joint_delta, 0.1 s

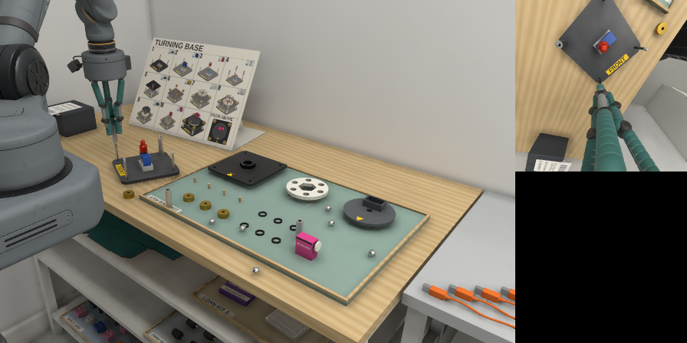R joints -63 29 36 101 -14 50 46, 445 355 903, 0 -1 -100, -40 -92 0, 12. Torso joints 755. Camera -171 -648 1319, 69 58 -43, 64 -77 1

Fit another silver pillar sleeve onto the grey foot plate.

R499501506501502491503488
